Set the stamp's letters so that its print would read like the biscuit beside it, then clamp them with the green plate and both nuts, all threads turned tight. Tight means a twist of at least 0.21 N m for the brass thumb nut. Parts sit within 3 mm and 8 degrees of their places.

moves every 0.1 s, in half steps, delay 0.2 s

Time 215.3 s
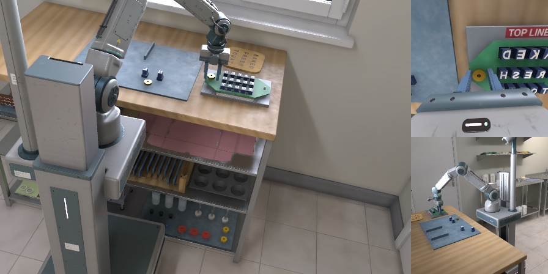C541 R536729613500600500600500500037e469622580

R500500500502388501500
R498500499502388501500
R500500500500388500500
R500500500500388500500
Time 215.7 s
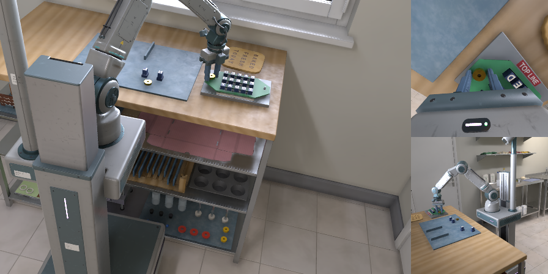C541 R536729613500600500571500571037e474619575

R500498500500390500500
R500500500500390500500
R500500500500388500500
R500500500500388500500
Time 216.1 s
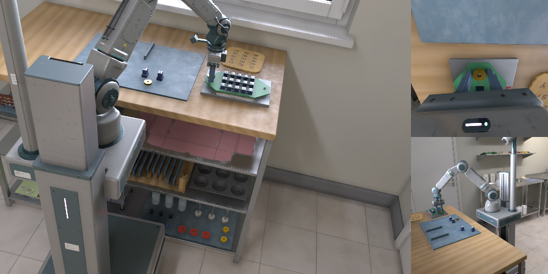C541 R536728612500600500501500600037e479618569

R500500500500388500500
R498500499499388502500
R500500500499388502500
R500498500500390500500
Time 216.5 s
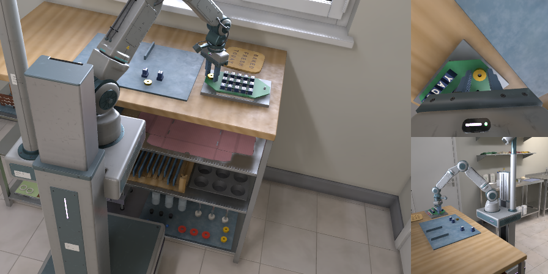C541 R536729613500600500429500571037e484617564

R500500500500390500500
R500500500500388500500
R500500500500388500500
R500500500500388500500
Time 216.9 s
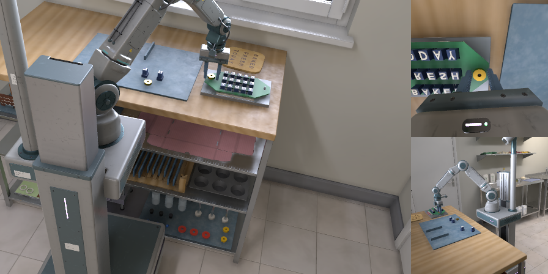C541 R536729612500600500400500501037e489617559

R498500499500388500500
R500500500500388500500
R500500500502388501500e531510468
R500500500500390500500
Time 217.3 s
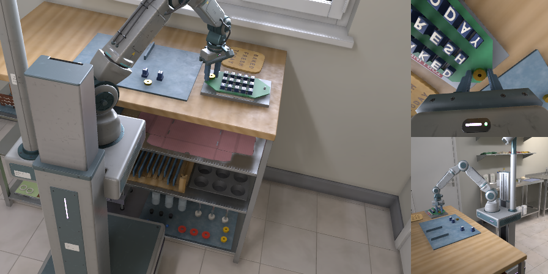C541 R536729612500600500429500429037e494618555

R500500500500390500500
R499498502500388500500
R500500500499394502500
R500500500500432500500
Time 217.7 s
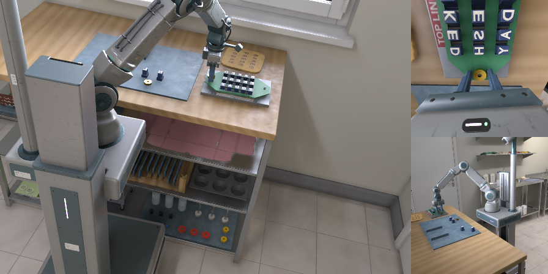C541 R535729613500600500500500400037e500620549

R500500500500472500500
hold
R500500500500500500463
hold
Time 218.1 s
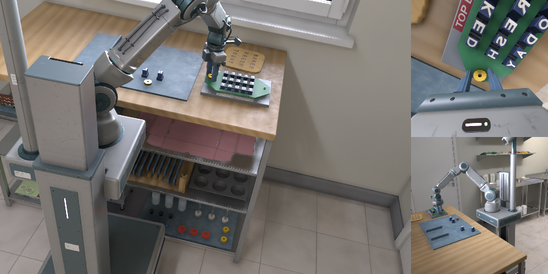C541 R536728612500600500540500408037e504622546

hold
hold
R499500502500508500500
R500500500500544500500
R500500500500584500500
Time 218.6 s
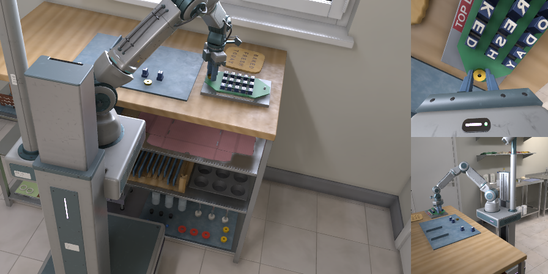C541 R536728612500600500539500408027e504622546

R500502500500608500500
R499502502500612500500
R499502502500612500500
R499502502500612500500
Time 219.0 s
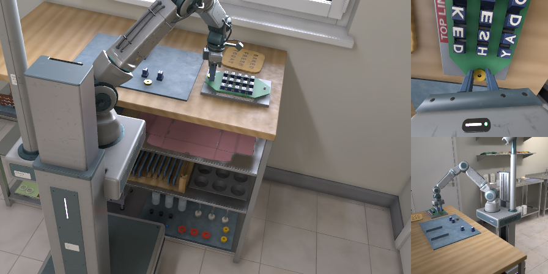C541 R536728612500600500492500400027e500620549

R499502502500612500500
R499502502500612500500
R499502502500612500500
R499502502500612500500
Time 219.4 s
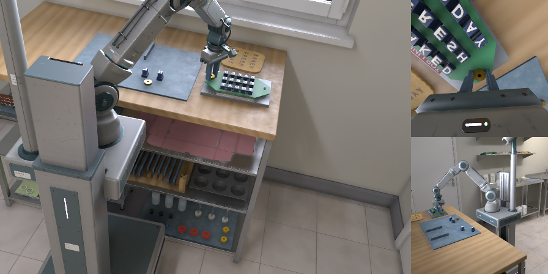C541 R536728612500600500424500435027e495618554

R499502502500612500500
R501502503500612500500
R501502503500612500500
R501502503500612500500
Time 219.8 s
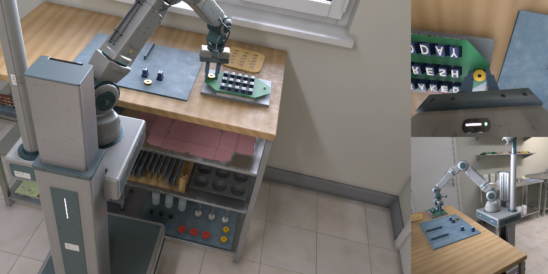C541 R535728612500600500400500508027e489617559

R501502503498612499500
R501502503498612499500
R502502501500612500500e481502521
R502502501500612500500
